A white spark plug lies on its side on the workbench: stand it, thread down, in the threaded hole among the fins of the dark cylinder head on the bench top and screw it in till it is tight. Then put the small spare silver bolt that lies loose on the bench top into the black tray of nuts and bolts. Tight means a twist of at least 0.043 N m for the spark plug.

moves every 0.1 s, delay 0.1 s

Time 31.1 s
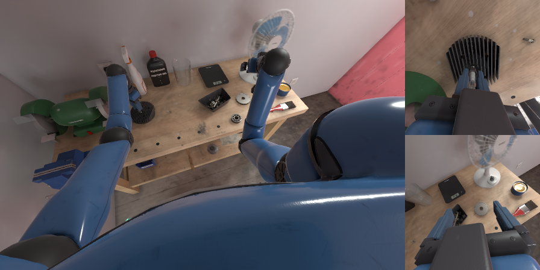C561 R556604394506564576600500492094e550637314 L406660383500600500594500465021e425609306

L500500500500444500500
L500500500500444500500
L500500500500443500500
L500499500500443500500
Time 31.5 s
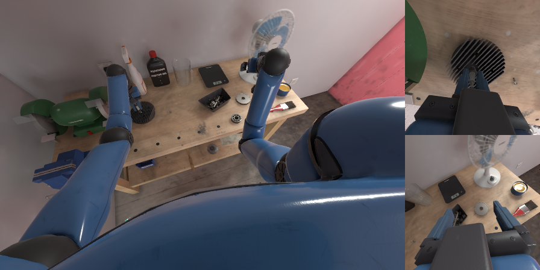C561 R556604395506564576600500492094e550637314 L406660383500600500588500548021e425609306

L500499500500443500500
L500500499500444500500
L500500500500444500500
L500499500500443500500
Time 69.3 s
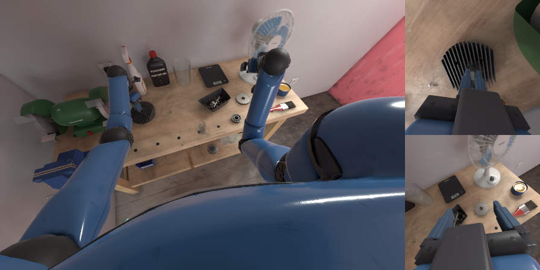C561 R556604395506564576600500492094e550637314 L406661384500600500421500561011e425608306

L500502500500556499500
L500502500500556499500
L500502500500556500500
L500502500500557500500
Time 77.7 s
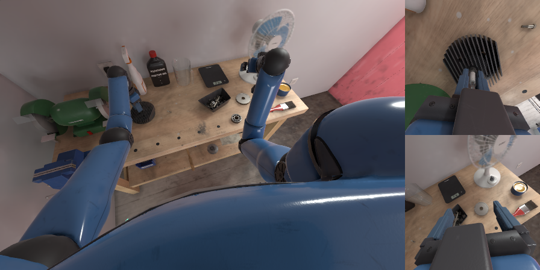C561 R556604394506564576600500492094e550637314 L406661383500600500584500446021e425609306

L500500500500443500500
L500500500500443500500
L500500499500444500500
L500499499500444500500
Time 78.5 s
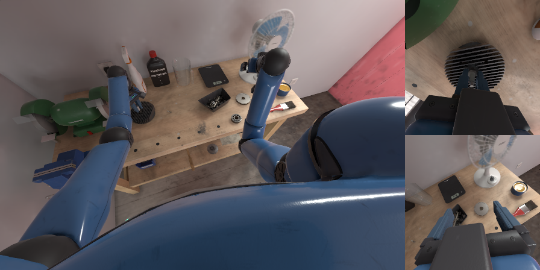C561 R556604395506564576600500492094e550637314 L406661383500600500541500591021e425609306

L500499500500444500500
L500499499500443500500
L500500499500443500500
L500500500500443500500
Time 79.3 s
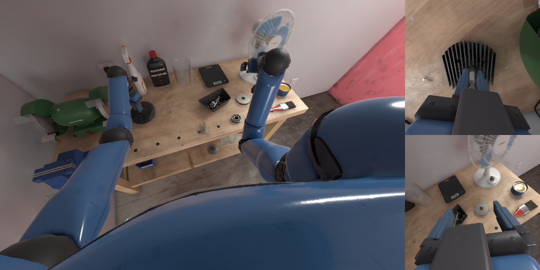C561 R556604395506564576600500492094e550637314 L406662383500600500404500527021e425609306

L500499500500488500500
hold
hold
hold
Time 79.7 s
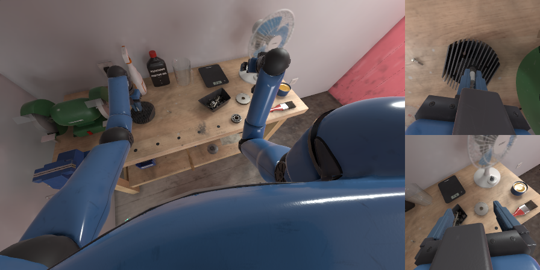C561 R556604395506564576600500492094e550637314 L406661383500600500400500497012e425609306

hold
L500500499500500500497
L500500499500500500497
L500500500500500500497
L500500500500500500497
L500500500500500500497
L500500500500504500497
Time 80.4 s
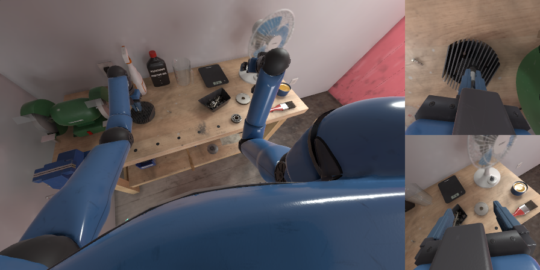C561 R556604394506564576600500492094e550637314 L406661383500600500400500497011e425609306

L500501499500524500497
L500501499500545500497
L500502499500555500497
L500502500500557499504
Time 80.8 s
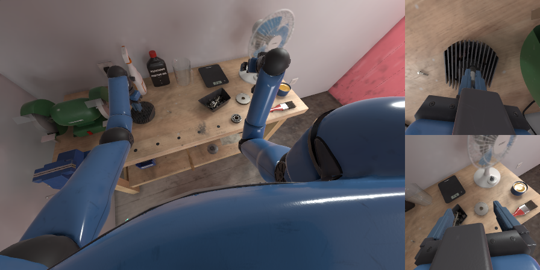C561 R556604395506564576600500492094e550637314 L406661383500600500405500532011e425609306

L500502500500557499500
L500502500500557500500
L500502500500556500500
L500502500500556500500
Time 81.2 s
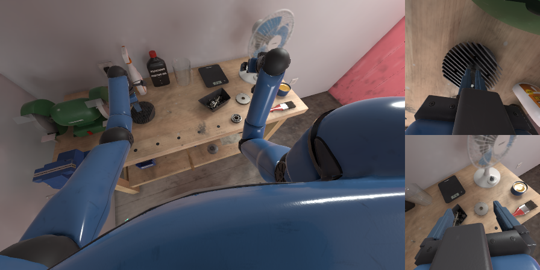C561 R556604395506564576600500492094e550637314 L406661384500600500463500593011e425609306

L499502500500557500500
L499502500500557500500
L499502500500557500500
L500502500500556500500
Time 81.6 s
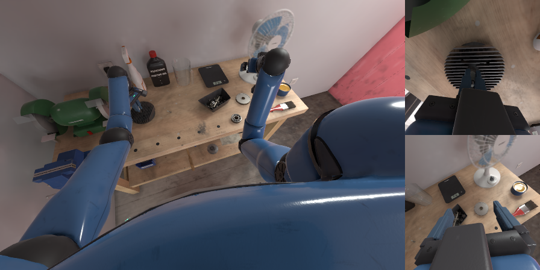C561 R556604395506564576600500492094e550637314 L406662384500600500546500589011e425609306

L500502500500556500500
L500502501500556500500
L500502501500557500500
L500502501500557500500
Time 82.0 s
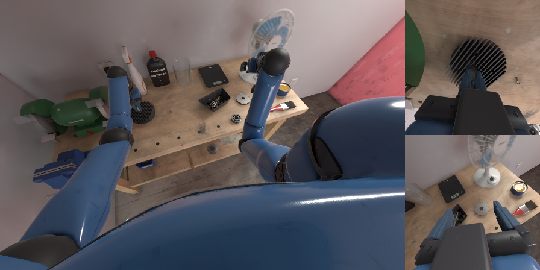C561 R556603395506564576600500492094e550637314 L406662383500600500597500524011e425609306

L500502501500556500500
L500502501500556500500
L500502500500557500500
L500502500500553500510
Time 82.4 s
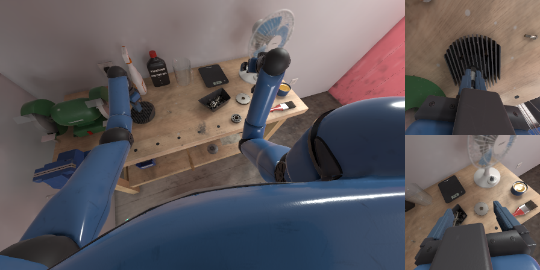C561 R556603395506564576600500492094e550637314 L406662384500600500581500442011e425609306

L500502500500533500500
L501502500500512500500
hold
hold
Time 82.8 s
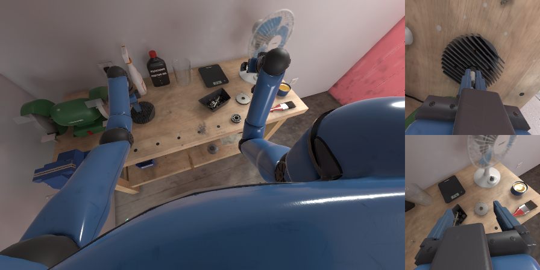C561 R556604395506564576600500492094e550637314 L406662383500600500542500409011e425609306

hold
L500499500
hold
hold
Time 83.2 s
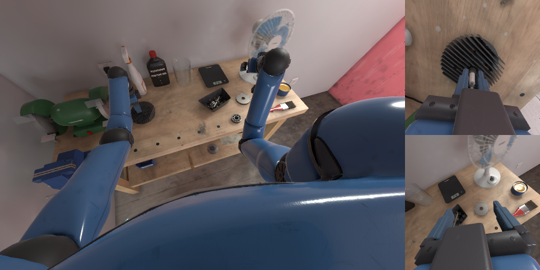C561 R556604394506564576600500492094e550637314 L406662383500600500542500409021e425609306

hold
L500499500500476500500
L500498500500452500500
L500498500500444500500
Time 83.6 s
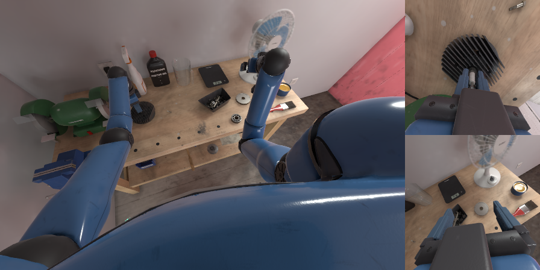C561 R556604395506564576600500492094e550637314 L406662383500600500563500422021e425609306

L500499500500444500500
L500500500500444500500
L500500500500444500500
L500500500500443500500
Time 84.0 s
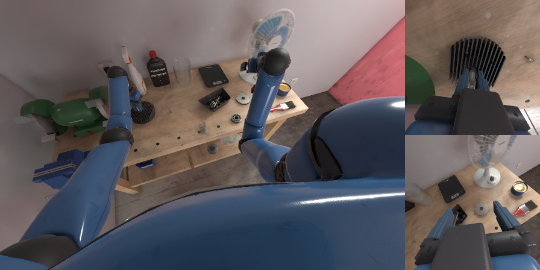C561 R556604395506564576600500492094e550637314 L406662384500600500600500497021e425609306

L500500499500443500500
L500499499500443500500
L500499500500444500500
L500499500500444500500
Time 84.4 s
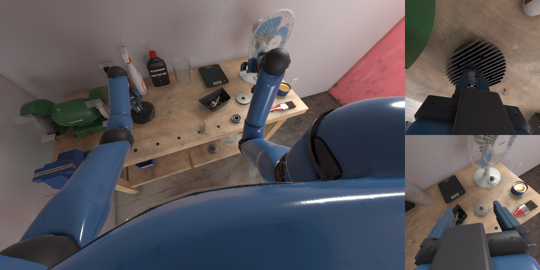C561 R556604394506564576600500492094e550637314 L406662383500600500568500574021e425609306

L500500500500443500500
L500500500500443500500
L500500500500444500500
L500500499500444500500
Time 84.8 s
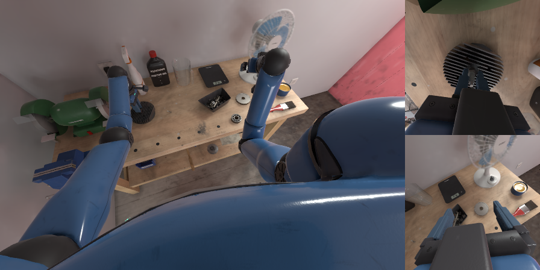C561 R556604395506564576600500492094e550637314 L406662384500600500488500599021e425609306

L500500499500444500500
L500500500500443500500
L500499500500443500500
L500499500500444501500
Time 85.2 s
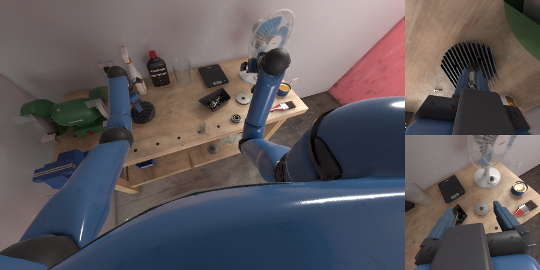C561 R556604395506564576600500492094e550637314 L406662383500600500417501556021e425608306

L500500500500448501487
L500500500500467500500
L500499499500488500500
hold
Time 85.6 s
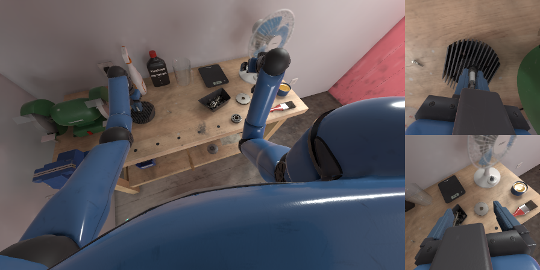C561 R556604394506564576600500492094e550637314 L406662383500600500400500498013e425608306

L500500500500500500500
hold
L500500500500500500497
hold
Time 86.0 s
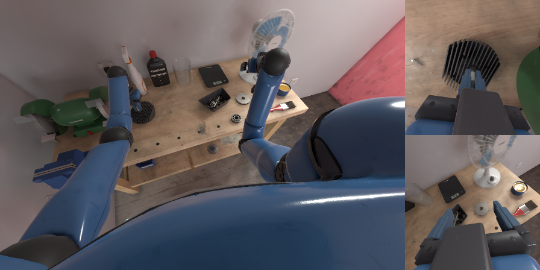C561 R556604395506564576600500492094e550637314 L406662384500600500400500498011e425608306

hold
L500500500501524500500
L500501500501548500500
L500501500500556500500
L500501500500556500500
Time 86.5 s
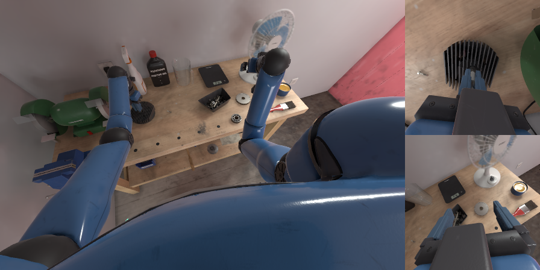C561 R556604394506564576600500492094e550637314 L406662383500600500405500533011e425609306

L500501500500556500500
L500501500500557500500
L500501500500557500500
L500501500500557500500
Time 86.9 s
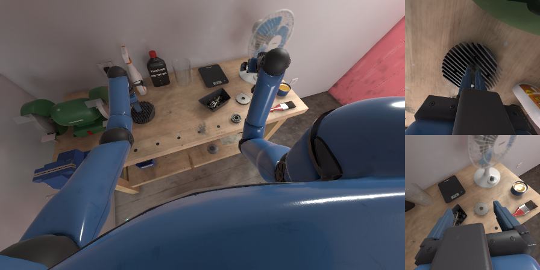C561 R556604395506564576600500492094e550637314 L406662384500600500463500593011e425609306

L500501500500556500500
L500501500500556500500
L500501500500557500500
L500501500500557500500
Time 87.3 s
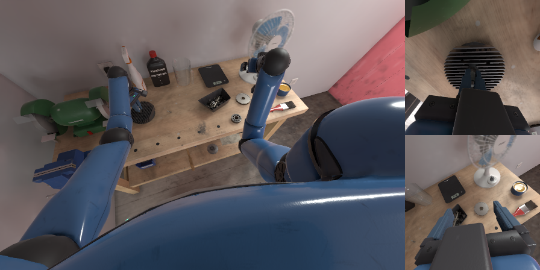C561 R556604395506564576600500492094e550637314 L406662383500600500546500589011e425609306

L500501501500557500500
L500501501500556500500
L500501501500556500500
L500501501500557500500
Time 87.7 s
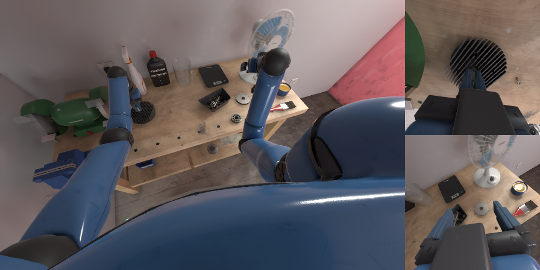C561 R556603395506564576600500492094e550637314 L406662383500600500597500524011e425609306

L500501501500557500500
L500501500500557500500
L500501500500556500500
L501501500500552500510
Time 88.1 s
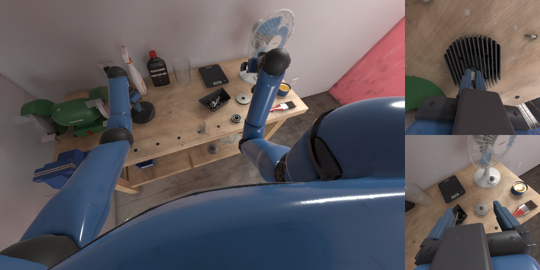C561 R556604395506564576600500492094e550637314 L406662383500600500581500441011e425609306

L501501500500533500500
L501501500500512500500
hold
L500500500500500500500
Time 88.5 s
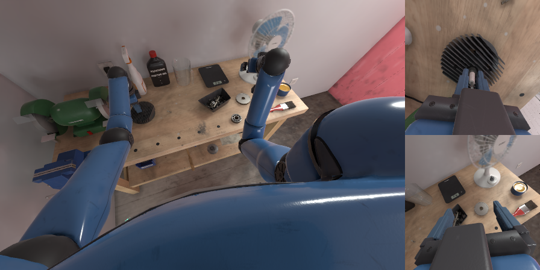C561 R556604395506564576600500492094e550637314 L406662383500600500542500409021e425609306

hold
hold
hold
hold
L500499500500476500500
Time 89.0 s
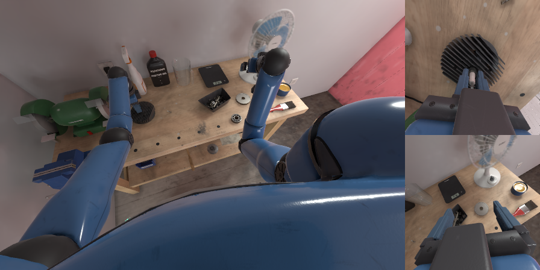C561 R556604395506564576600500492094e550637314 L406662383500600500542500409021e425609306

L500498500500452500500
L500498500500444500500
L500499500500444500500
L500500499500444500500
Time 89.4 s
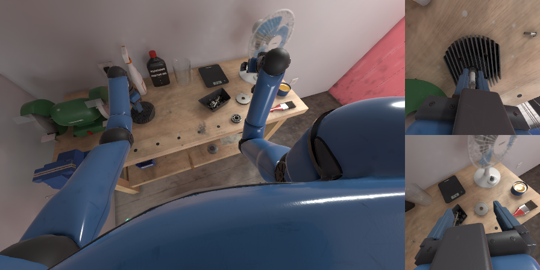C561 R556604394506564576600500492094e550637314 L406662383500600500590500455021e425609306

L500500499500444500500
L500500500500443500500
L500499500500443500500
L500499500500443500500
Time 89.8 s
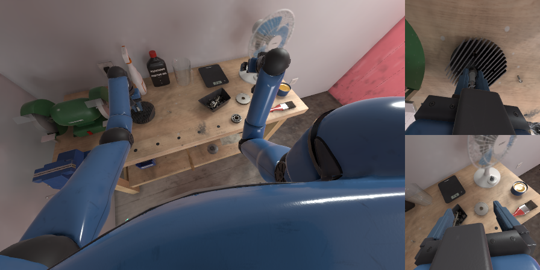C561 R556604395506564576600500492094e550637314 L406662383500600500592500539021e425609306

L500500500500444500500
L500500500500444500500
L500500499500443500500
L500499499500443500500
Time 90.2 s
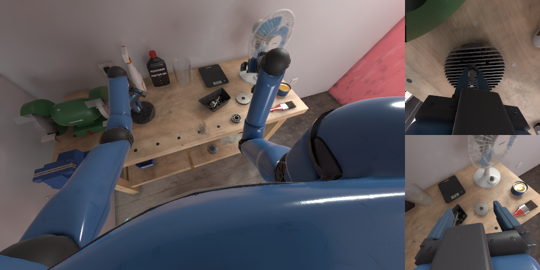C561 R556604395506564576600500492094e550637314 L406662383500600500531500595021e425609306

L500500500500444500500
L500500500500444500500
L500500500500443500500
L500499500500443500500
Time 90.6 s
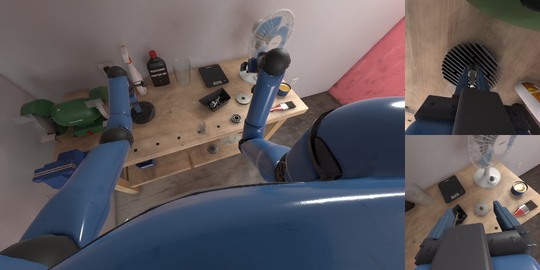C561 R556604395506564576600500492094e550637314 L406662383500600500448500586021e425609306

L500499500500443500500
L500499500500444500500
L500500499500448501488
L500500499500467501500
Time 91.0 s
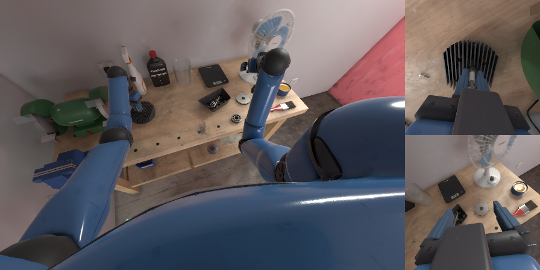C561 R556604394506564576600500492094e550637314 L406662383500600500402500517021e425609306

L501500500500488500500
hold
L500499500500500500497
hold
L500499500500501500497
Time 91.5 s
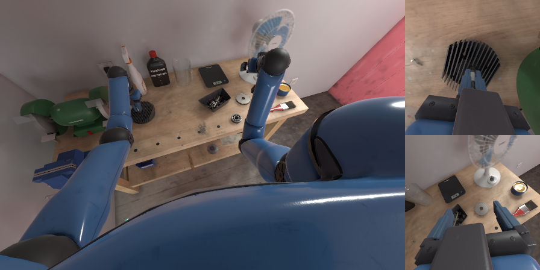C561 R556604395506564576600500492094e550637314 L406662383500600500400500497011e425609306

L500499500500501500497
L500499500500500500497
L500499500500500500497
L500499500500500500497
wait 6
L500499500500524500500
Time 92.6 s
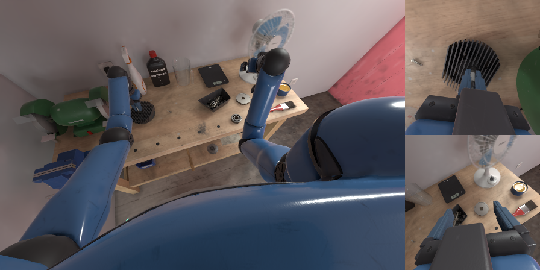C561 R556604395506564576600500492094e550637314 L406662383500600500400500498011e425609306

L500500500500547500500
L501500500500556500500
L501500500500557500500
L501500500500557499500
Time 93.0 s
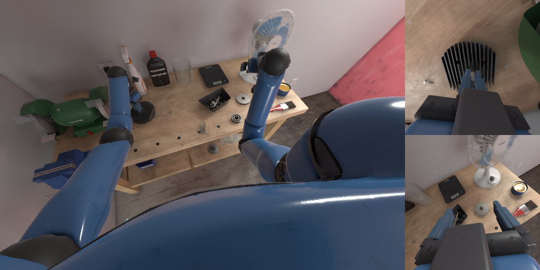C561 R556604395506564576600500492094e550637314 L406662383500600500414500552011e425609306

L500500500500556499500
L500500499500556500500
L500500499500557500500
L501500500500557500500
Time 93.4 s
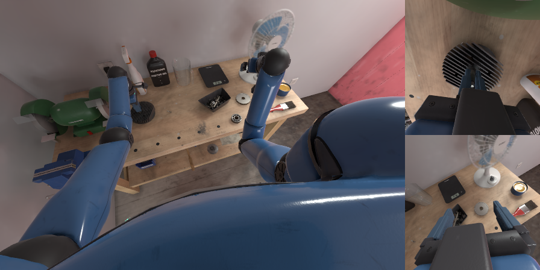C561 R557604395506564576600500492094e550637314 L406662384500600500483500599011e425609306

L501500500500556500500
L501500500500557500500
L500500499500557500500
L500500499500556500500
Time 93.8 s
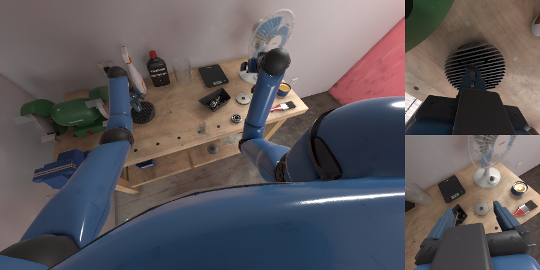C561 R556604395506564576600500492094e550637314 L406662384500600500564500577011e425609306

L500500499499556500500
L500500499499557500500
L500500500500557500500
L500500500500557500500
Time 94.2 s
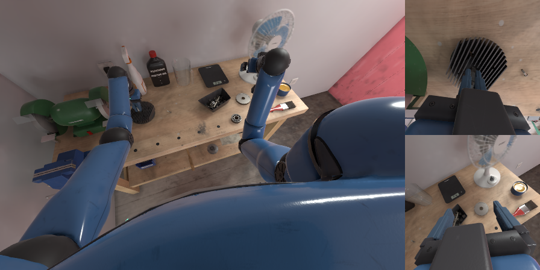C561 R556604394506564576600500492094e550637314 L406662383500600500600500502011e425609306

L500500500500556500500
L500500499500556500500
L500500499500553500510
L500500499500533500500
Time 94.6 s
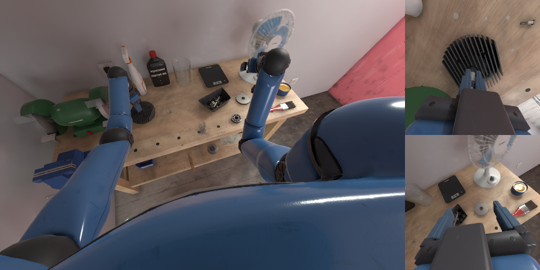C561 R556604395506564576600500492094e550637314 L406662383500600500567500426011e425609306

L500500500500512500500
hold
L500499500
hold
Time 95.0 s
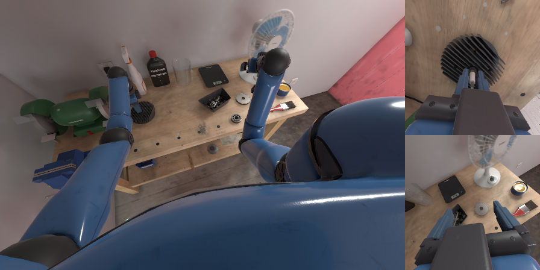C561 R556604395506564576600500492094e550637314 L406662383500600500541500409021e425609306

hold
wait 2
L500499500500476500500
L500498500500452500500
L500498500500444500500
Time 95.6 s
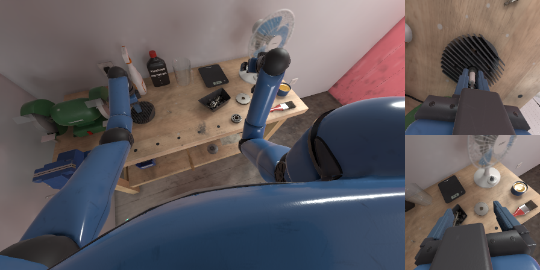C561 R556604394506564576600500492094e550637314 L406662383500600500554500416021e425609306

L500499500500443500500
L500500499500444500500
L500500499500444500500
L500500500500443500500
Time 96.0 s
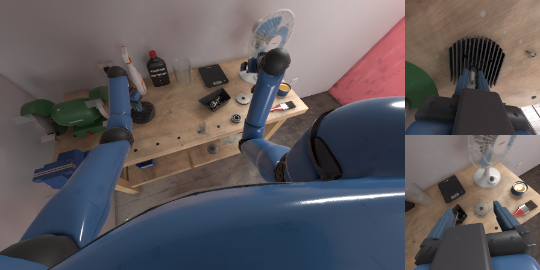C561 R556604395506564576600500492094e550637314 L406662383500600500599500486021e425609306

L500499500500443500500
L500499500500444500500
L500500500500444500500
L500500500500443500500
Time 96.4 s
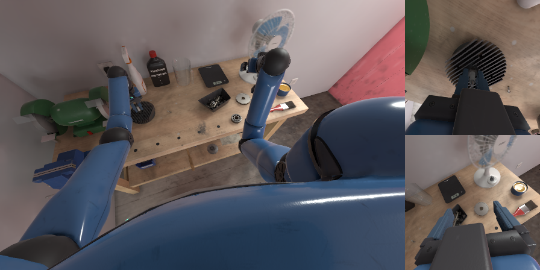C561 R556604394506564576600500492094e550637314 L406662383500600500575500566021e425609306

L500500499500443500500
L500500499500444500500
L500500500500444500500
L500499500500443500500
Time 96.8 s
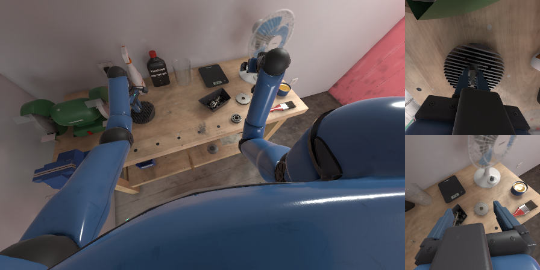C561 R556604394506564576600500492094e550637314 L406662383500600500499500600021e425609306

L500499500500443500500
L500500500500444500500
L500500500500444501500
L500499500500443501500
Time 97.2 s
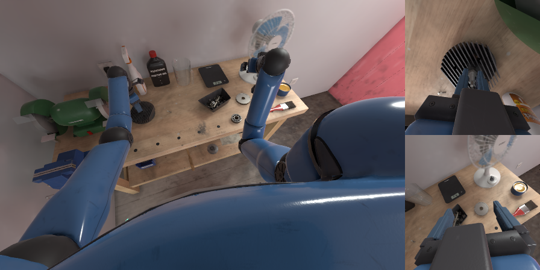C561 R556604394506564576600500492094e550637314 L406662383501600500424501565021e425608306

L501499499500447500479
L501500499500467500500
L500500500500488500500
hold
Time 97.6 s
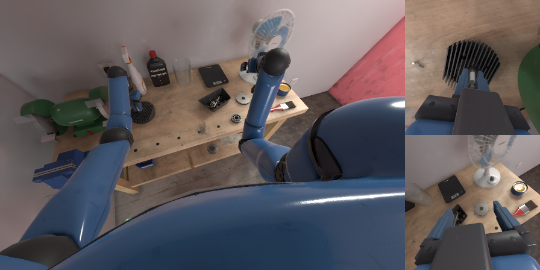C561 R556604394506564576600500492094e550637314 L406662383500600500400500499021e425609306

hold
hold
hold
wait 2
L500501499500523500500
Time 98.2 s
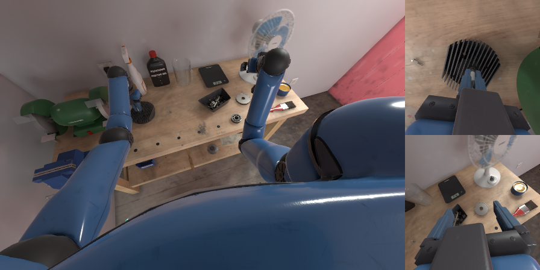C561 R556604394506564576600500492094e550637314 L406662383500600500400500498011e425609306

L500501499500546500500
L500501500500554500500
L500501500500555500500
L500501500500555500500
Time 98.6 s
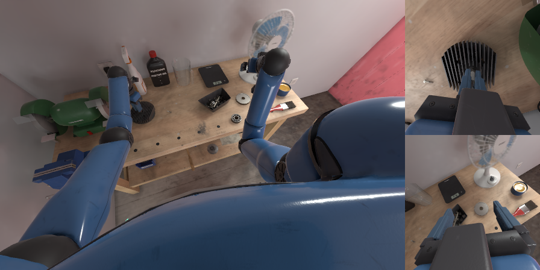C561 R556604394506564576600500492094e550637314 L406662383500600500413500550011e425609306

L500501500500555500500
L500501500500554499500
L500501500500554499500
L500501500500555500500
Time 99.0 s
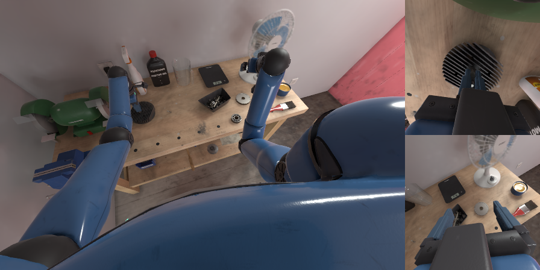C561 R556604395506564576600500492094e550637314 L406662384500600500479500598011e425609306

L500501500500555500500
L500501500500555499500
L500501500500554499500
L500501500500554500500
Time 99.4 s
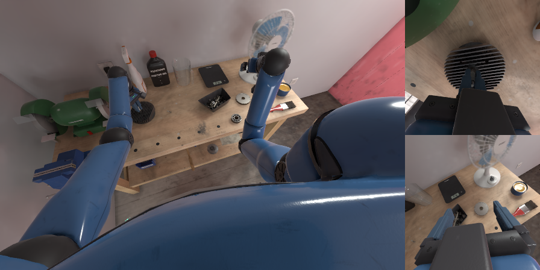C561 R556604395506564576600500492094e550637314 L406662384500600500558500581011e425609306

L500501500500555500500
L500501500500555500500
L500501500500554500500
L500501500500554500500
